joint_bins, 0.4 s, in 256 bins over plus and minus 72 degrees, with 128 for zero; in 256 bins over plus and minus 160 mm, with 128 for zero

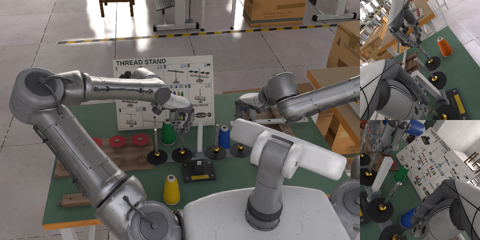R joints 114 71 -109 137 64 -44 71, 551 -116 224, 0 0 -100, 85 53 0, 0, tips 17 43 134, 26 59 136, 7 57 135, -11 47 60. L joints 118 67 -108 122 122 -32 -14, 555 101 223, 0 1 -100, -25 97 1, 0, tips 17 -44 134, 25 -57 135, 6 -58 135, -11 -46 61. Torso joints 560. Base. Camera -358 210 1028, 76 -9 -64, -12 -99 -1

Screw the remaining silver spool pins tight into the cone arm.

136 106 130 129 140 75 214 0 128 128 128 128 128 128 128 128 128 128 128 128 101 112 166 92 158 64 40 0 128 128 128 128 128 128 128 128 128 128 128 128 128 128 128 128
